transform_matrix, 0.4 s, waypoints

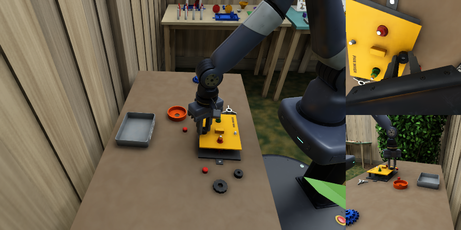R 488 -11 59, 0 0 -100, 93 36 0, 25. Base. Camera 671 557 617, -10 -76 -64, -99 14 -2
matrix: -0.357 0.934 -0.002 0.488 0.934 0.357 0.001 -0.011 0.002 -0.001 -1.000 0.059; gripper: 0.025
base: 0.000 0.000 0.000

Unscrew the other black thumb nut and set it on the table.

matrix: -0.935 0.355 -0.003 0.487 0.355 0.935 -0.001 -0.011 0.002 -0.002 -1.000 0.059; gripper: 0.000
